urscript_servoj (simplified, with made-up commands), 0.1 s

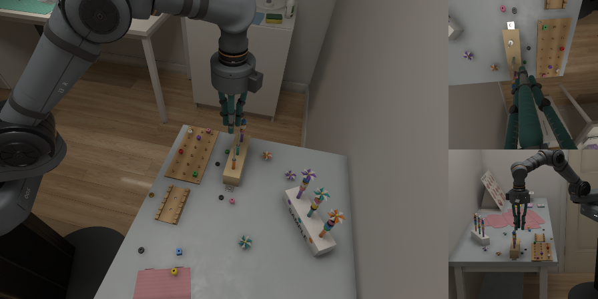R joints -4 -10 39 71 -24 83 65, 648 113 151, 2 0 -100, -97 -26 -2, 24. Torso joints 692. Base. Camera 536 -385 647, 12 63 -77, 99 -17 1
servoj([-0.0620, -0.1757, 0.6779, 1.2315, -0.4159, 1.4403, 1.1360])
rq_move(208)
set_torso([0.692])
set_base([0.000, 0.000, 0.0000])

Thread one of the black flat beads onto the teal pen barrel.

servoj([-0.0191, -0.2114, 0.6577, 1.4569, -0.3247, 1.2003, 1.1130])
